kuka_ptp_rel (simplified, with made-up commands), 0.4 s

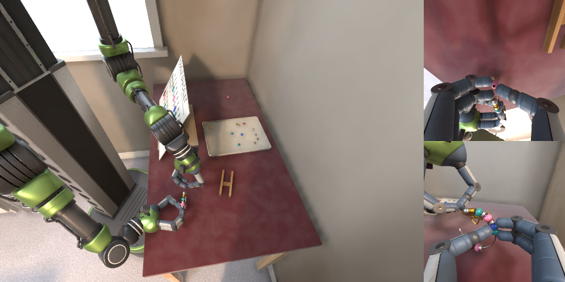R joints 15 0 44 85 -87 -53, 465 -97 64, 80 60 1, 59 -79 16, 5, tips 0 -11 128, 12 11 130, -12 11 131. L joints -33 -6 94 -16 -45 -137, 444 -20 75, 5 -25 -97, 100 -3 6, 3, tips 0 10 129, 12 -12 131, -12 -7 130. Torso joints 755. Base. Camera 625 -303 732, -20 61 -77, 94 35 2

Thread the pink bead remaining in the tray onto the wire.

R: GRIP(0.0)
L: PTP_REL {A1 0.05, A2 -0.53, A3 -0.31, A4 1.38, A5 2.86, A6 -2.52}
L: GRIP(0.0)
